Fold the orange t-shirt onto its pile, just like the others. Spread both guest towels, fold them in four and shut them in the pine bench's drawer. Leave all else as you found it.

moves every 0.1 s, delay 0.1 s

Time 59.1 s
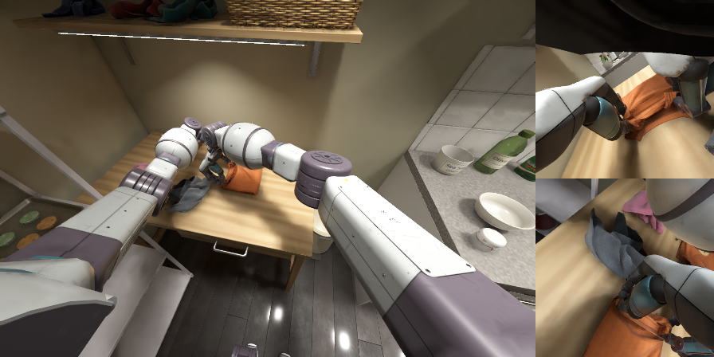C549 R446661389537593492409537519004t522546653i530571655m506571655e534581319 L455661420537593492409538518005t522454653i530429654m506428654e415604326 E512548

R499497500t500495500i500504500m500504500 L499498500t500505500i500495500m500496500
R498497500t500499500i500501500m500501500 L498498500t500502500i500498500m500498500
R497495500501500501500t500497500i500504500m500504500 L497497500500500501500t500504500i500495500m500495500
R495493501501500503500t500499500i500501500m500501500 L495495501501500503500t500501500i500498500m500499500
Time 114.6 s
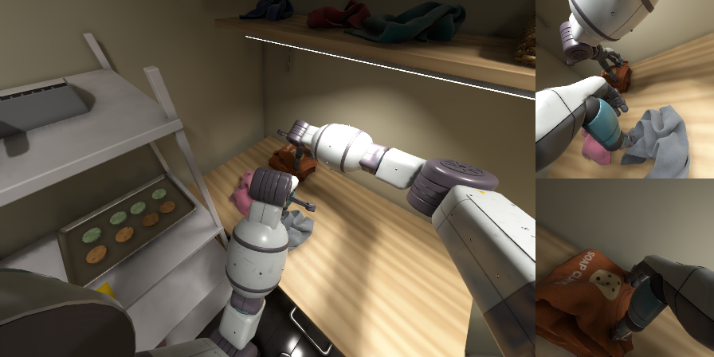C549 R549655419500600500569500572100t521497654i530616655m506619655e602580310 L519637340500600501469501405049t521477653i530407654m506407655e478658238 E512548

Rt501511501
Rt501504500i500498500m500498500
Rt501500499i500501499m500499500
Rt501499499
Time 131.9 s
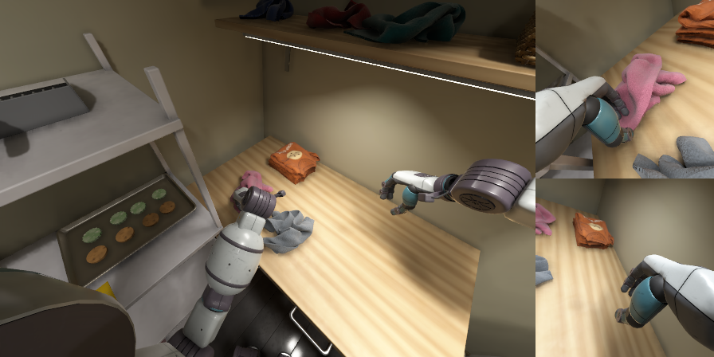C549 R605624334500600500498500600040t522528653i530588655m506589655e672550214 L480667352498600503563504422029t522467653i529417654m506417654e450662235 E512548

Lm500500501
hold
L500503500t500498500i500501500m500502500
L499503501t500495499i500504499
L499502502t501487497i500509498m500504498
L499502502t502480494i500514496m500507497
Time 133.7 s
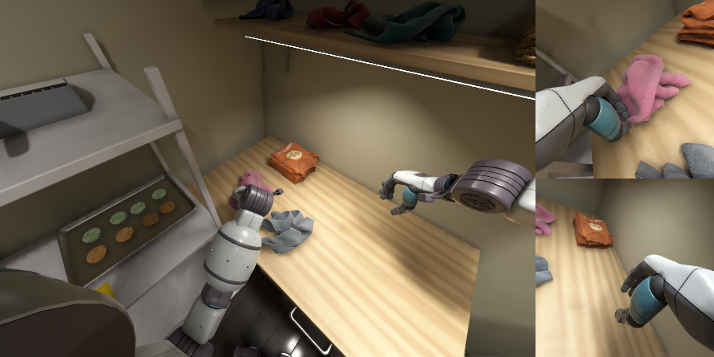C549 R605624333500600500498500600040t522528653i530588655m506589655e672550214 L478667354498600503563504422002t524451651i530429654m506428653e449662237 E512548

Lt501479492
Li499516493
hold
Li500517493m500507497
L499497502500500500500
L501487504501500501500
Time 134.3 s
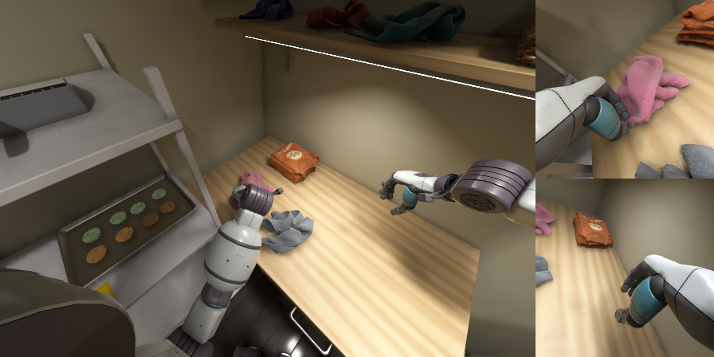C549 R605624333500600500498500600040t522528653i530588655m506589655e672550214 L478667354498600503563504422001t523451651i529429654m506429653e449662237 E512548

L502478506502500501500e502499516
L504473507502500501500t501479491e503498519
L503473507502501502500
L504473507
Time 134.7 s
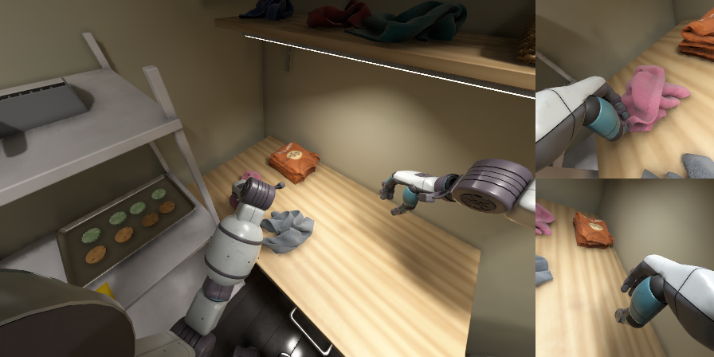C549 R605624333500600500498500600040t522528653i530588655m506589655e672550214 L479658356496600505563507422001t523451651i529429654m505429653e450662242 E512548

L503474506501500502500
L503474507502500502500
L503479506
hold
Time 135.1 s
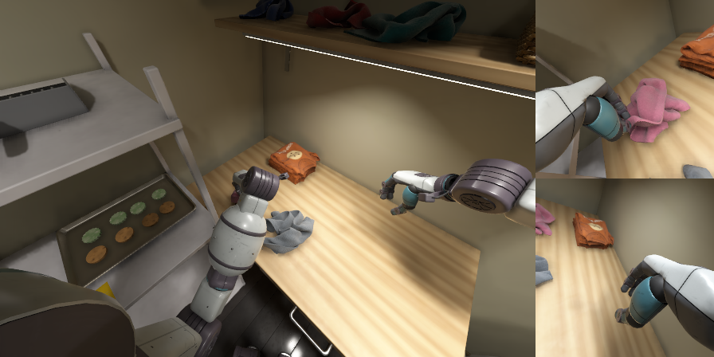C549 R605624333500600500498500600040t522528653i530588655m506589655e672550214 L480648359493599508562510422001t523450651i529428654m505429653e453660249 E512548

L500497500
hold
L500500500
hold
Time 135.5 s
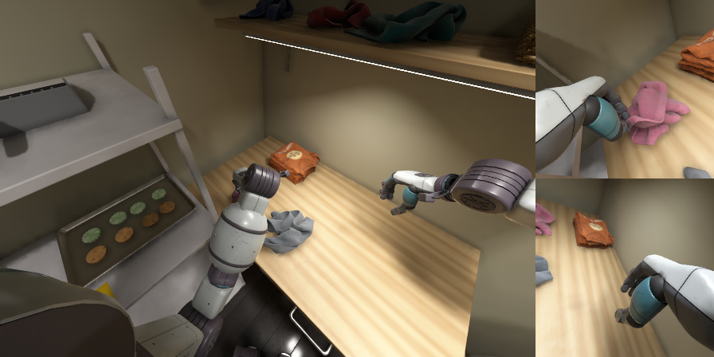C549 R605624333500600500498500600040t522528653i530588655m506589655e672550214 L480646359493599508562510422001t523450651i529428654m505429653e454660251 E512548

hold
hold
L500501501
hold
hold
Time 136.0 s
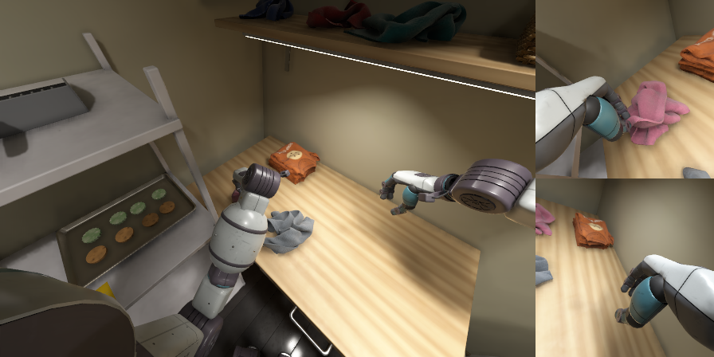C549 R605624333500600500498500600040t522528653i530588655m506589655e672550214 L480646360493599508562510422001t523450651i529428654m505429653e454660251 E512548

hold
L499500500
L498500501 B499499499
L496500502 B498499498
L495500502 B497498496
L493500502500499500500 B497498495
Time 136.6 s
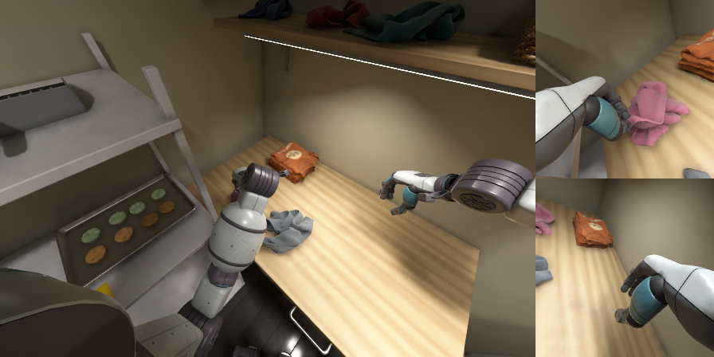C549 R605624333500600500498500600040t522528653i530588655m506589655e672550214 L480647360493599508562510422001t523450651i529428654m505429653e453660251 E512548

L491500504500498500500e494499503 B496497494
L490500505e493499504 B495496493
L488500506500498500500e493500504 B494495492
L486500505500498500500 B493495490
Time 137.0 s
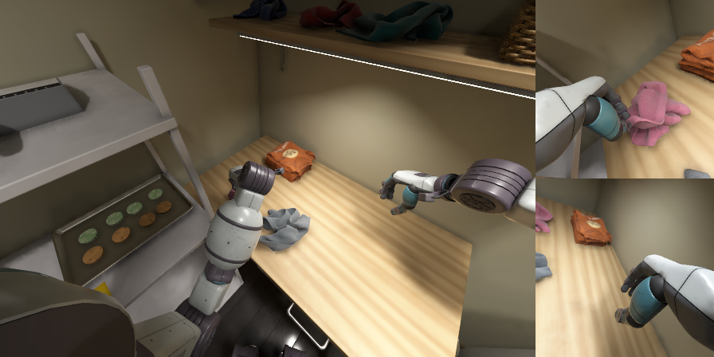C549 R605624333500600500498500600040t522528653i530588655m506589655e672550214 L476647362493599508563510423001t523450651i529428654m505429653e451660253 E512548

L485499506500498500500 B492494489
L483499507500498500500 B491494488
L481500508500497500500 B491493488
L479500509501497501500 B490493487
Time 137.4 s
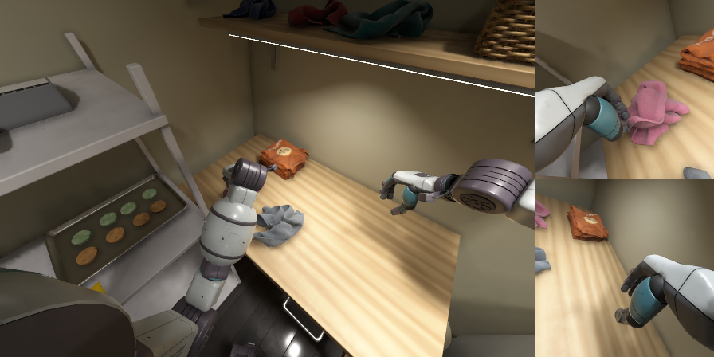C549 R605624333500600500498500600040t522528653i530588655m506589655e672550215 L469647365493600507566510425001t523450651i529428654m505429653e449659254 E512548

L478500509501497501500 B490492485
L477500508500497500500 B489492484
L476499508500497500500 B488492484
L475499509500496500500e488498506 B487491483
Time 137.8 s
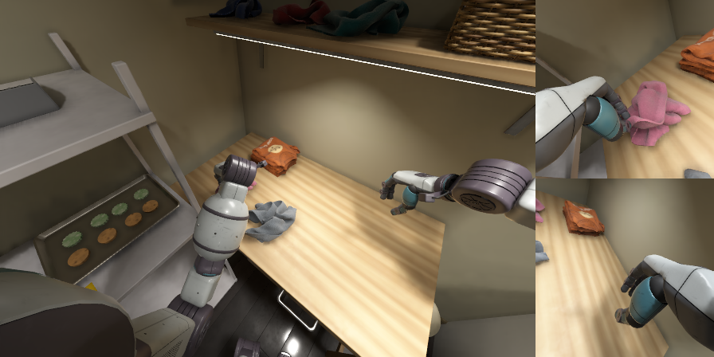C549 R605624333500600500498500600040t522528653i530588655m506589655e672550215 L460647368493599507569510428001t523450651i529428654m505429653e446659256 E512548

L473500509501496500500 B487491482
L472500509500496500500 B487490481
L472501508500496501500 B486490481
L471499509500496501500 B486490481
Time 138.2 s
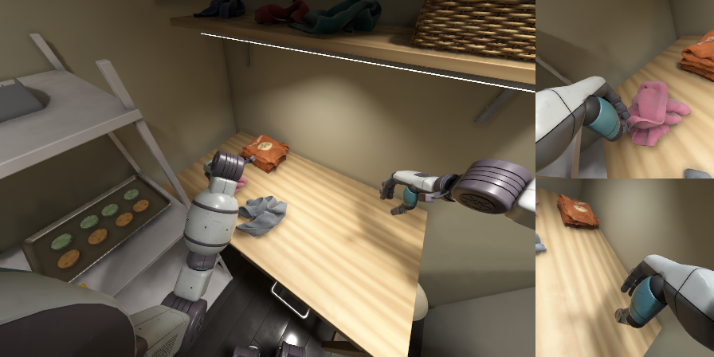C549 R605624333500600500498500600040t522528653i530588655m506589655e672550216 L449647372493600507573510432001t523450651i529428654m505429653e441658258 E512548

L470499508501496500500 B486490481
L469500508500496500500e486498505 B485489480
L468501508500496500500 B485489480
L468500507500496501500 B485489479
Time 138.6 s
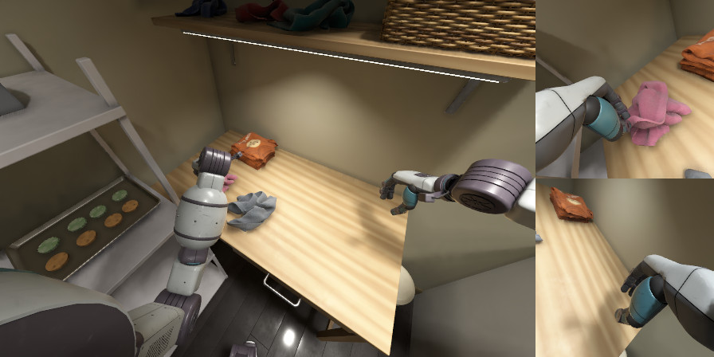C549 R605624333500600500498500600040t522528653i530588655m506589655e672550214 L439647375492599507576510436001t523450651i529428654m505429653e438658260 E512548

L468499506501496500500 B485489479
L468500506500496500500 B485489479
L468500506500496500500 B485489480
L468499506500496501500e486496505 B485490480
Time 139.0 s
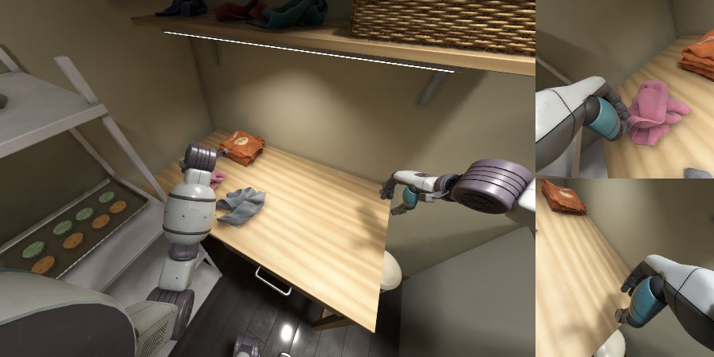C549 R605624333500600500498500600040t522528653i530588655m506589655e672550214 L425647377492599506579510440001t523450651i529428654m505429653e433656262 E512548

L468499505501495501500e485496504 B485490480
L468500505501496500500 B485490480
L468500504500496500500 B486489480
L470500503500496500500 B486490480
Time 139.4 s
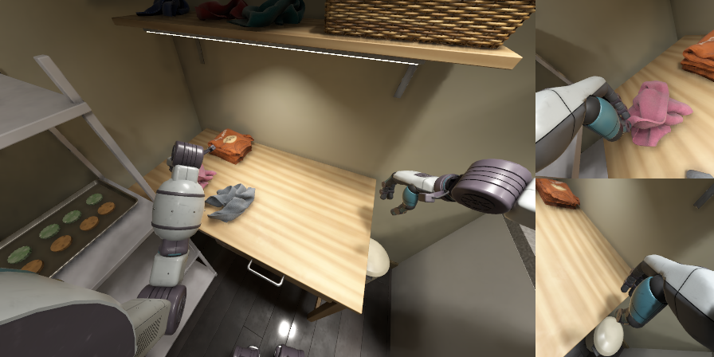C549 R605624333500600500498500600040t522528653i530588655m506589655e672550216 L411647380491599506583510445001t523450651i529428654m505429653e427655264 E512548

L471499503500496501500 B486490481
L471501502500496501500 B487490482
L472500502500496500500 B487491483
L474500502500497500500 B488491483
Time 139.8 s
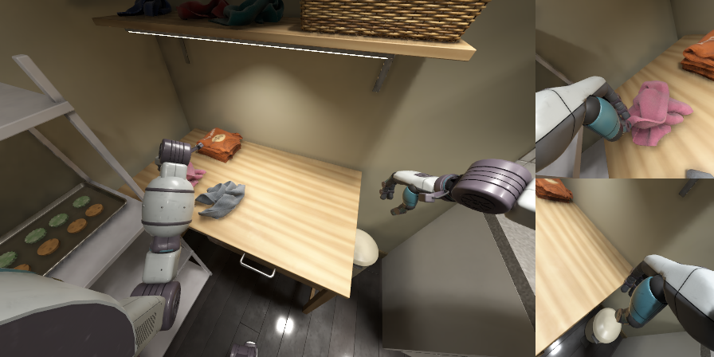C549 R605624333500600500498500600040t522528653i530588655m506589655e672550216 L399647381491599505586511450001t523450651i529428654m505429653e423654265 E512548

L475500502500497500500e488497502 B488492484
L475499501501497500500e487497501 B489492485
L477500500501497500500 B490492486
L479500500500497500500 B490493486
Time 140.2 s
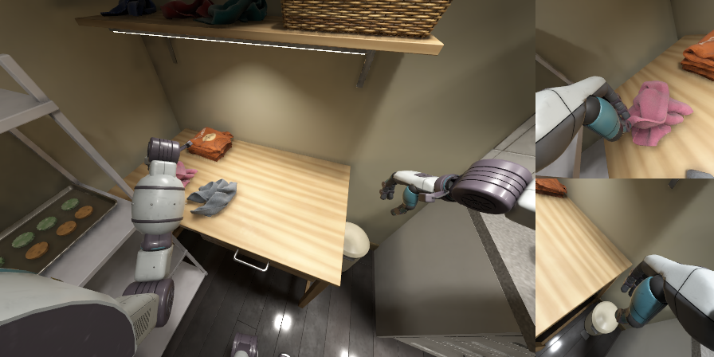C549 R605624333500600500498500600040t522528653i530588655m506589655e672550215 L389646381491599505588510454001t523450651i529428654m505429653e419652266 E512548

L481500500 B491493487
L482500501500498501500 B492494488
L483500500500498501500 B493494490
L485500500500498500500 B493495491
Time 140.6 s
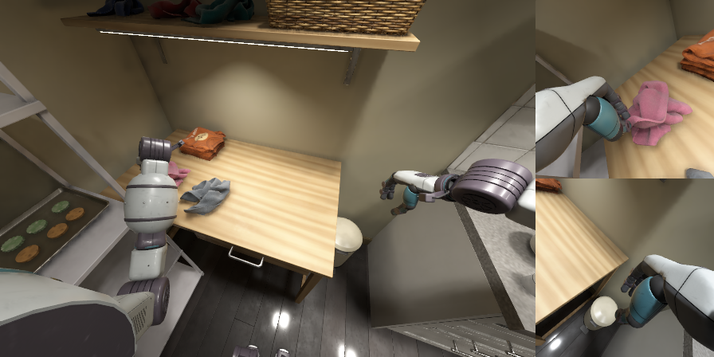C549 R605624333500600500498500600040t522528653i530588655m506589655e672550215 L381646381490599504590511457001t523450651i529428654m505429653e416651266 E512548

L487500500500498500500 B494496492
L489500500 B495497493
L491500500500499500500 B496497494
L493500500500499500500 B496497496
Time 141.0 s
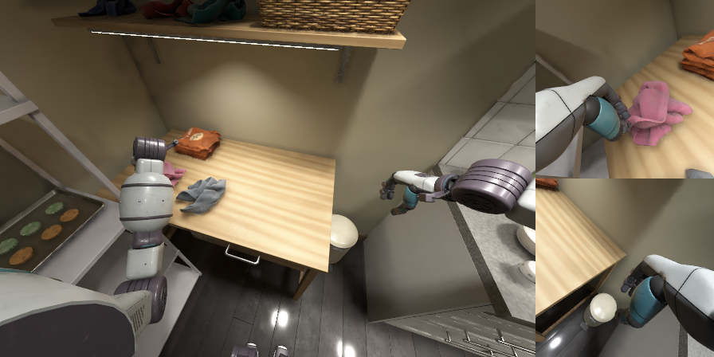C549 R605624333500600500498500600040t522528653i530588655m506589655e672550214 L376646381490599504590511459001t523450651i529428654m505429653e414651267 E512548

L496500500 B497498497
L497500500
hold
hold
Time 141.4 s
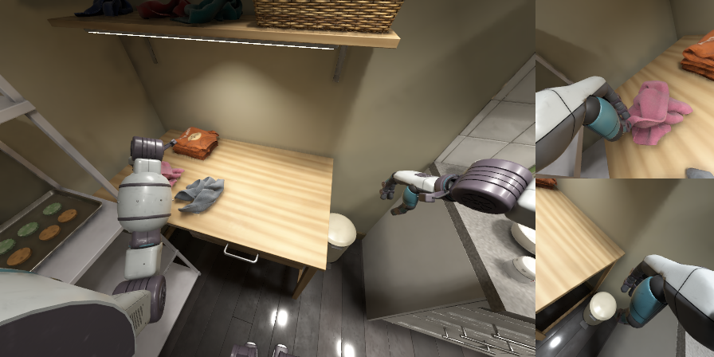C549 R605624333500600500498500600040t522528653i530588655m506589655e672550214 L374646381490599504591511459001t523450651i529428654m505429653e414650267 E512548

hold
hold
hold
L504480509502502503500
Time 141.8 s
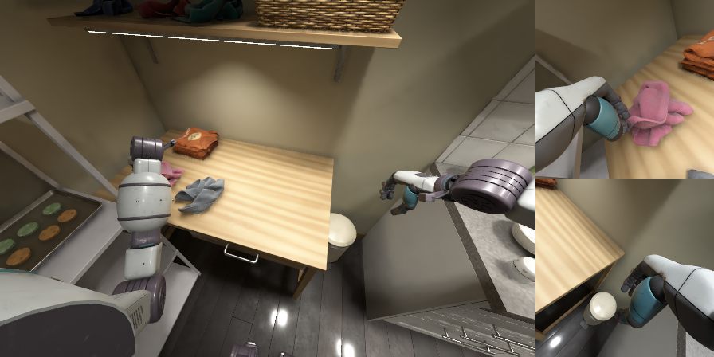C549 R605624333500600500498500600040t522528653i530588655m506589655e672550213 L374647381490599504591511459001t523450651i529428654m505429653e414650267 E512548

L509462519504505506500
L512450524505506508500
L514453522504506508500
L514453521505506508500e491487522
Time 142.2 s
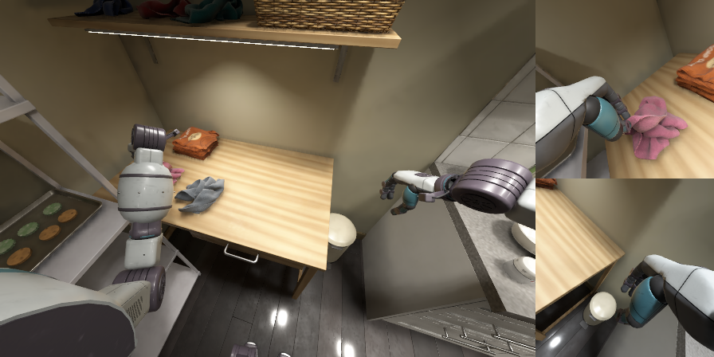C549 R605624333500600500498500600040t522528653i530588655m506589655e672550214 L377632388483598510587520455001t523450651i529428654m505429653e412648273 E512548

L514452519505506508500t501479492e490486521
L515454516505506508500e492487519
L516454514505506508500e494488518
L516456512505506508500i500519493e494489516
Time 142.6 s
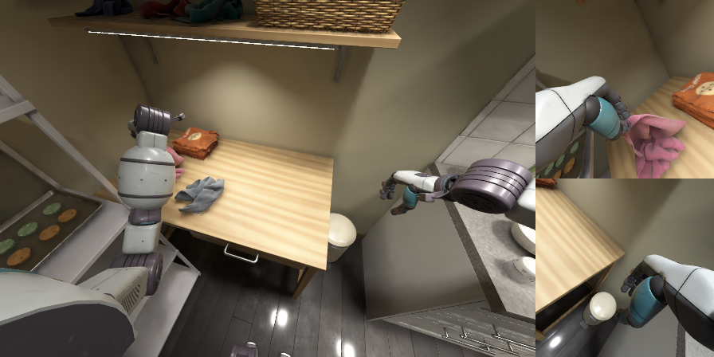C549 R605624333500600500498500600040t522528653i530588655m506589655e672550214 L383613396472594518580533450001t523449651i529428655m505429653e409642282 E512548

L516456510505507508500m501507497e494489516
L516455508505508506500e494488516
L517454506504509503500t501479491i500520492m501508497e495486518
R499499500502497501500 L518450504504510502500
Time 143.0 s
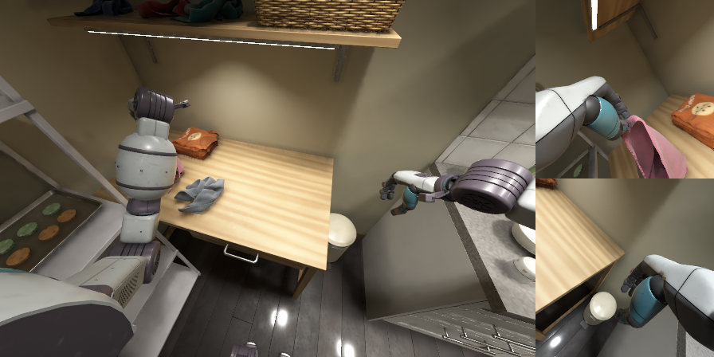C549 R605624333500600500498500600040t522528653i530588655m506589655e672550214 L389594400465590527571544445000t524449651i529428655m506429653e407637288 E512548

R499499500505493502500t500499500i500501500 L519449503503511503500
R499500500506491503500 L521450502503511503500
R498498501506491504500m500501500 L523450502503510502500
R497498503506491504500 L525452501503510502500e500480524
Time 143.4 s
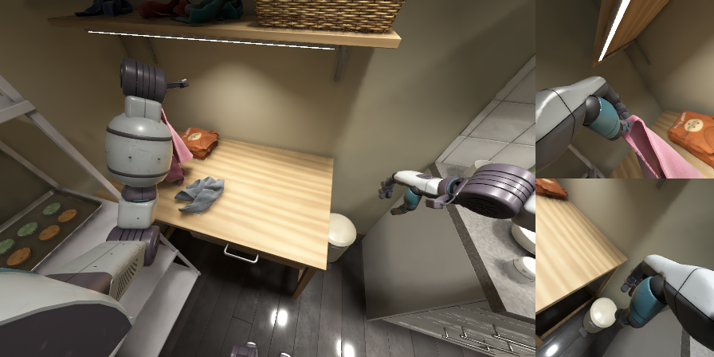C549 R605624334498600505490495599041t521527653i530589655m506589655e672550210 L396576402466588535561548438000t524449651i528428655m506430653e406630298 E512548

R495497504506491503500t500499500 L526455501503510502500
R494497505506491503500 L526460499503511503500
R493496506506491504500i500501500 L527465498504511502500
R492496506506491504500 L527473496504511502500
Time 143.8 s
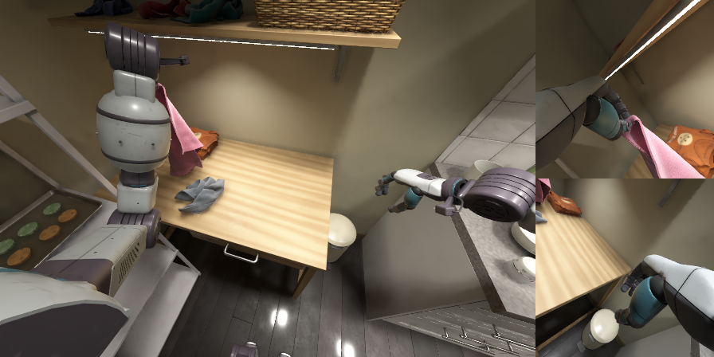C549 R602623336492599513476485596042t521527653i530589655m506590655e672549208 L408556402469584544549554431000t524449651i528427655m506430653e406622307 E512548

R491495507506491503500t500499500m500501500 L529480495503511502500
R489495508505491503500 L529487494502511502500
R488494509505491503500t500499500i500501500 L529490494502512501500
R488494510506492503500 L530493494502512500500e506501502
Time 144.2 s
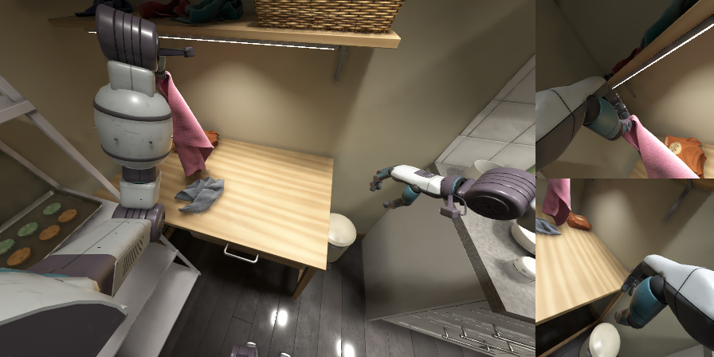C549 R598620339485597519465477591044t521526653i530590655m506590655e672550209 L419548401474582551536558427000t525449651i528427655m506430653e409620311 E512548

R487493511506492504500t500499500 L532494493502512499500
R486493511506491504500 L534494492501513499500
R485493512506491503500m500501500 L536494492501513500500
R484493513506491503500 L538494492501513500500
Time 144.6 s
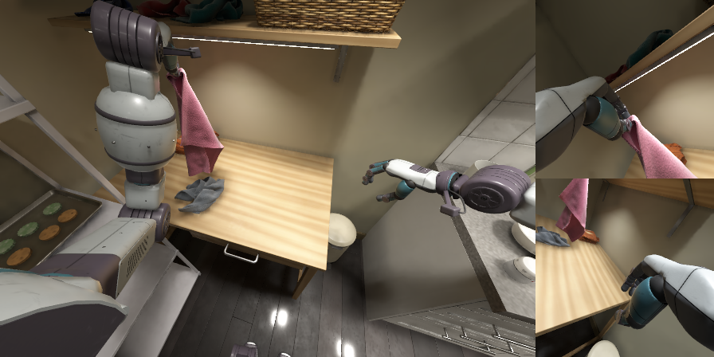C549 R592617344478594525456468584045t521525653i530591655m506591655e672551212 L433545398483580557523559423000t525449651i528427655m506430653e412620312 E512548

R483492514506491503500t500499500i500501500 L539496492501513500500
R483491514506491503500 L540496492501513500500
R482491515506491504500t500499500 L541496491502512500500
R481491515505491504500e497506520 L543496491502512499500
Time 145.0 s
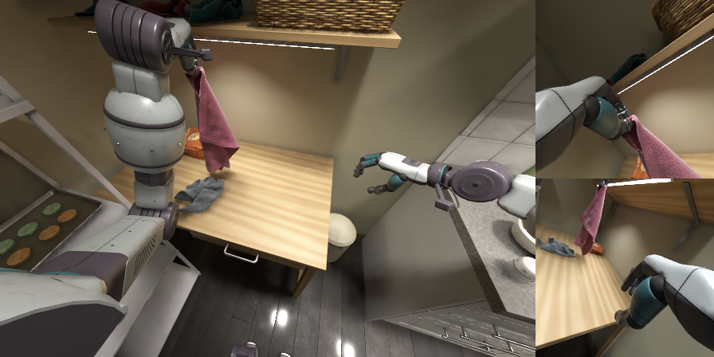C549 R585614349471591529447460574046t521525653i530592655m506591655e672552218 L450544395493579560509561421000t525449651i528427655m506431653e418621314 E512548

R481491516506491503500t500499500i500501500m500501499e497508520 L544497491501513499500
R480489517506491503500e496511521 L546497491501513500500
R479491517506491503500t500499500m500501500 L547499491501513500500
R479489517506491503500 L549497490501513500500
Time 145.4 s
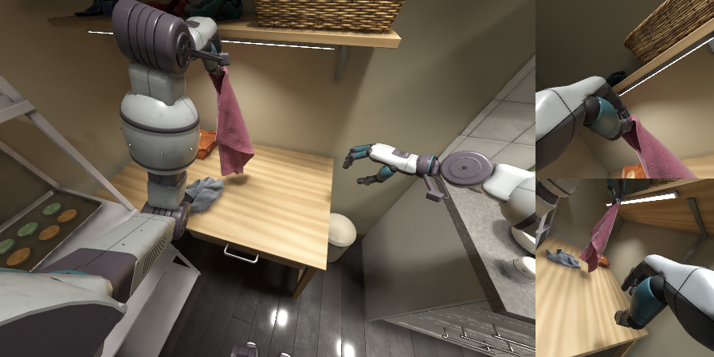C549 R577610356464588532440452564048t521524653i530593655m506592654e670556226 L468542391503578562495562422000t525449651i528427655m506431653e426621315 E512548

R478489517506491503500t500499500m500501500 L550499490501513499500
R477489518506491504500 L551499490502513499500
R479490518505492503500 L548500491502512499500
R486493512503495502500 L532500494501508500500
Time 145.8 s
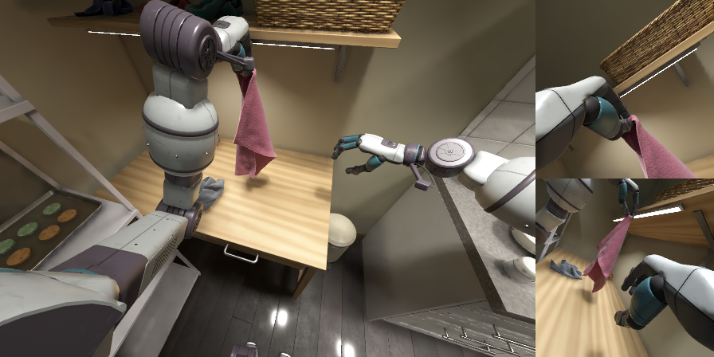C549 R567605363456583533435444552049t521523653i530593655m506593654e667564236 L489542387515577562482564425000t526449651i528427655m506431653e435622317 E512548

R494497505502498501500 L513500497
hold
hold
R500499499
